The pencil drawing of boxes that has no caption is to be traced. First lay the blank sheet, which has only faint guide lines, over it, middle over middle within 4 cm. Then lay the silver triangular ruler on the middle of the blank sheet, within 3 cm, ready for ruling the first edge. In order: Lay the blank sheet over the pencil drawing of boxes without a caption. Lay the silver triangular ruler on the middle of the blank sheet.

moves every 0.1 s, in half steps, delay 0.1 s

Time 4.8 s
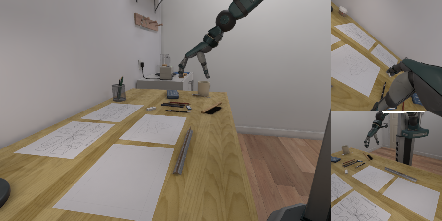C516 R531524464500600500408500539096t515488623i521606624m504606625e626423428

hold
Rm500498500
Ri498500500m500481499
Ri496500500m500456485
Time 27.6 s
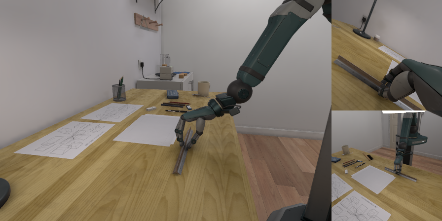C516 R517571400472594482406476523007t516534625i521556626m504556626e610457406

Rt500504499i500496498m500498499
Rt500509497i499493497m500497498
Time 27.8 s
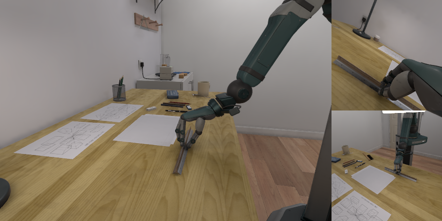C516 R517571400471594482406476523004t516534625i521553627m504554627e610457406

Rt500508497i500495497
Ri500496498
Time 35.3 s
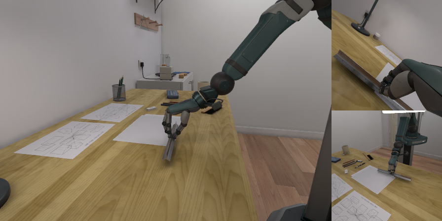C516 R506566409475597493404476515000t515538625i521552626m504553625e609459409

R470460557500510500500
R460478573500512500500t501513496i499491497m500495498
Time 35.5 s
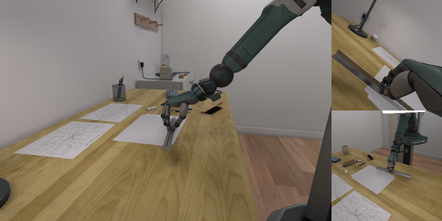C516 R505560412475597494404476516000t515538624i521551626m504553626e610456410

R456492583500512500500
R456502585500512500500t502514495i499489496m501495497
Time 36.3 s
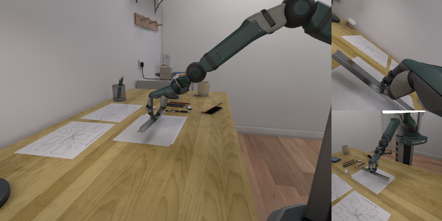C516 R489562442475597497408477531000t515539624i522551626m504553626e602471422

hold
R500500500500500500500
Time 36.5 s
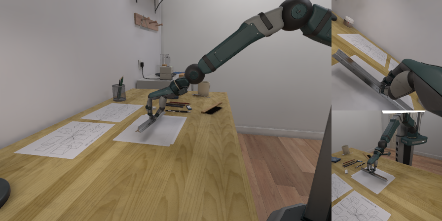C516 R488563444474597498408476532000t515539624i521551626m504553626e602472423

hold
hold
R502508500
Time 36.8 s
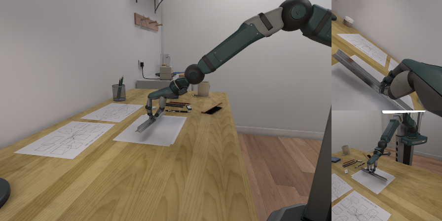C516 R488563444474597498408476532000t515539624i521551626m504552626e602472423

R502518500
R502526500
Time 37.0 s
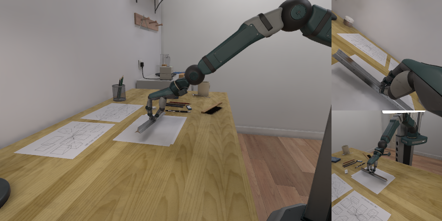C516 R488564444474597498408476532000t515539624i521551626m504552626e601472423

R500528500
R500524500
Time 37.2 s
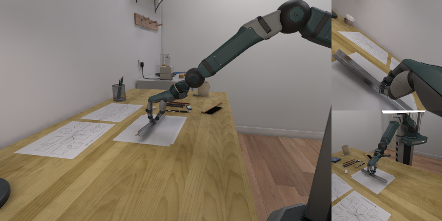C516 R488567444474597498408476532000t515539624i521551626m504552626e601474423

R500522500t502514495i499490496m500495497
Rt501505499i500497499m500498499
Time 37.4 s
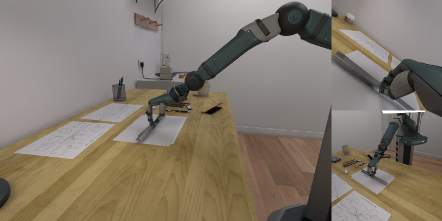C516 R488570444474597498408476532000t515539624i521551626m504553626e600476424

R500504500t500499500i500501500m500501500
Rt500497500i500503500m500503500
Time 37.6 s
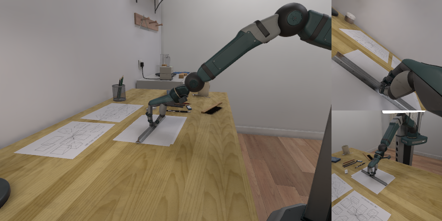C516 R488571444474597498408476532000t515538624i521552626m504553626e600476424

Rt500495500i500504500m500505500
Rt500489500i500514500m500511500
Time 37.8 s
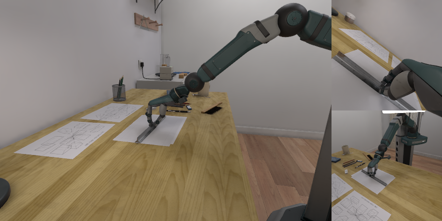C516 R488571444474597498408476532003t515537624i521554626m504555626e600477424

Rt500489500i500512499m500508500
Rt500493500i500506499
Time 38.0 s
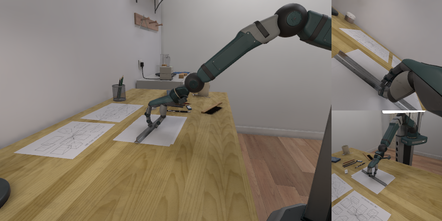C516 R488571444474597498408476532015t515532624i521562626m504562626e599477424

Ri500500499
Rt500498500i500498500
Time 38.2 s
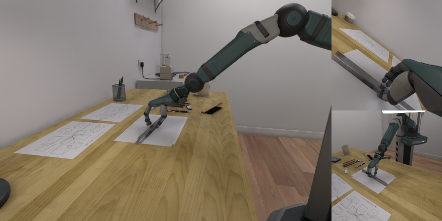C516 R488571444474597498408476532021t515529624i521565625m504564626e599477424

Rt500499500
Rt500499501
Rt500500501
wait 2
R500492500t500498501i500501500m500501500
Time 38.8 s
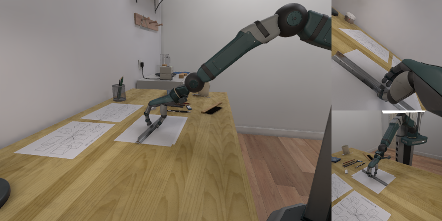C516 R488571444474597498408476532020t515529624i521564625m504564626e599477424

R500480500t500494500i500505500m500505500
R502462500t500496500
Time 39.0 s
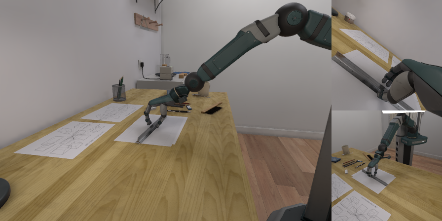C516 R488570444474597498408476532022t515528625i521564625m504565626e600476424

R504450501t500497500i500505500m500504500
R515444497t500495500i500506500m500506500
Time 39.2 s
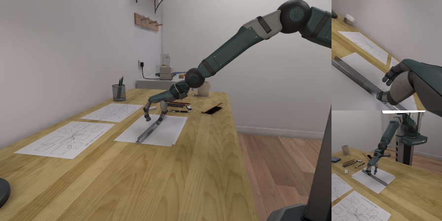C516 R488565444474597498408476532028t515525625i521568625m504568626e601474423

R530440494
R547440491t500491500i500509500m500509500
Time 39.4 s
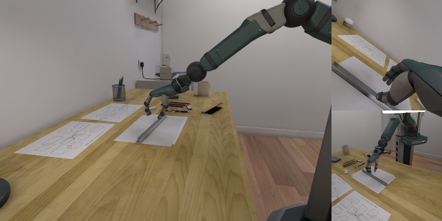C516 R490559444474597498408476532034t515522625i521571625m504572626e603469423

R555442489t500496500i500504500m500504500
R553450489t500491500i500508500m500508500
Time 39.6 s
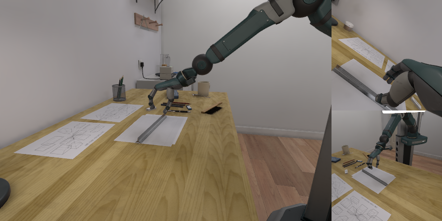C516 R496553443474596498408476532043t515518625i521576625m504576626e608462422

R545458491t500496500i500503500m500503500
R532470494t500493500i500506500m500506500
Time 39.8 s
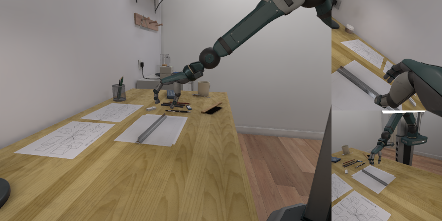C516 R501547441473596498408475532050t515514625i521580625m504580626e613455421

R519480496
R509490498
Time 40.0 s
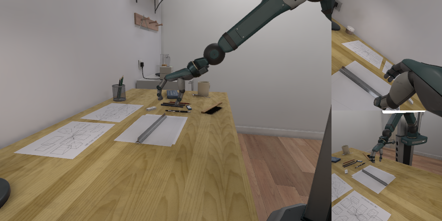C516 R504544441474596498408476532056t515511625i521582625m504582626e616452420

hold
R500500500
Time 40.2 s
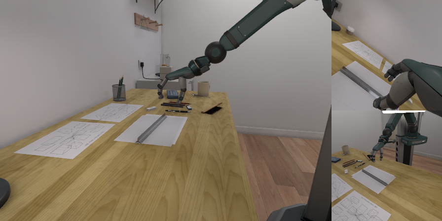C516 R505544441474597498408476532059t515509625i521584625m504584626e617450420

hold
hold
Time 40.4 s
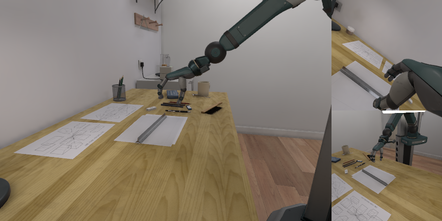C516 R505544441474597498408476532060t515509625i521584625m504584626e617450420

hold
hold
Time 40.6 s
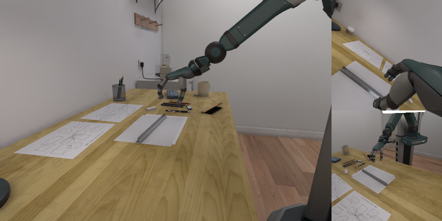C516 R505544441474597498408476532060t515509625i521584625m504584626e617450420

hold
hold
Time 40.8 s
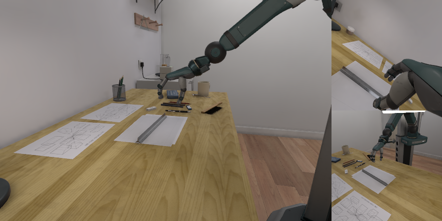C516 R505544441474597498408476532060t515509625i521584625m504584626e617450420

done
